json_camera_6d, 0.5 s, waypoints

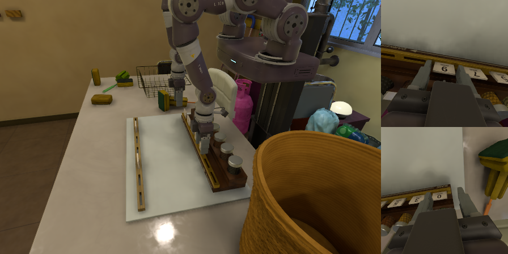R -62 -132 1060, -3 85 53, -24 -52 82, 59. L 45 74 838, -3 85 53, -25 -52 82, 59. Base. Camera 582, 3 -84 -54
{"right": {"position": [-0.062, -0.132, 1.060], "rotation": [-0.969, 0.104, -0.224, -0.245, -0.524, 0.816], "gripper": 0.059}, "left": {"position": [0.045, 0.074, 0.838], "rotation": [-0.969, 0.103, -0.225, -0.245, -0.524, 0.815], "gripper": 0.059}, "base": [0.000, 0.000, 0.000]}

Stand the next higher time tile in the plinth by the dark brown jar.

{"right": {"position": [-0.062, -0.132, 1.060], "rotation": [-0.969, 0.100, -0.228, -0.246, -0.529, 0.812], "gripper": 0.059}, "left": {"position": [-0.012, 0.000, 0.831], "rotation": [-0.967, 0.106, -0.230, -0.251, -0.533, 0.808], "gripper": 0.059}, "base": [0.000, 0.000, 0.000]}
